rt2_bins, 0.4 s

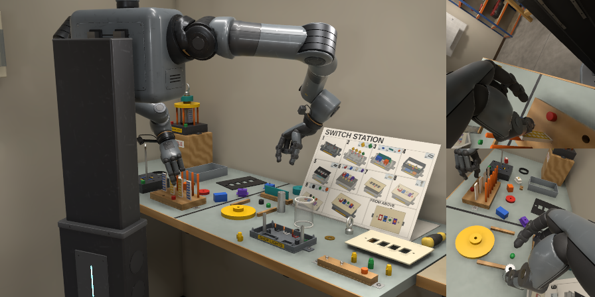R 404 -349 187, -32 13 -94, 56 82 -8, 23, tips 17 19 124, 26 74 125, 6 44 75, -13 40 67. L 330 32 97, 9 -24 -97, 78 62 -8, 13, tips 17 -25 124, 25 -67 125, 6 -44 75, -13 -40 67. Base. Camera -1151 -834 581, 89 41 -21, 42 -91 -1

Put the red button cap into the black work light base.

0 128 128 128 128 128 128 194 128 128 128 128 128 128 128 128 128 128 128 128 129 131 92 128 128 128 218 128 128 128 128 128 128 128 128 128 128 128 128 128 128 128
